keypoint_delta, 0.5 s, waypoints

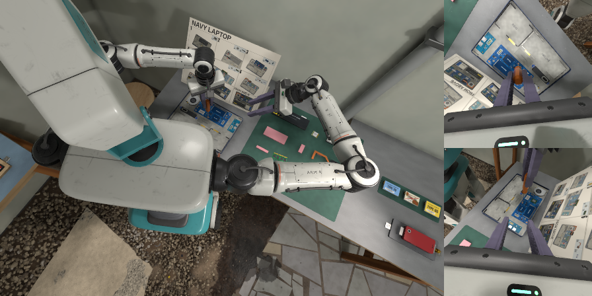R 143 766 436, -70 71 8, 12 0 99, 44. L -40 799 474, 0 100 0, -93 0 -36, 20. Base. Camera 940, 3 95 32, 100 -3 0

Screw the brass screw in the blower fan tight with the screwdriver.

R500500500 L502499502537500486463500516
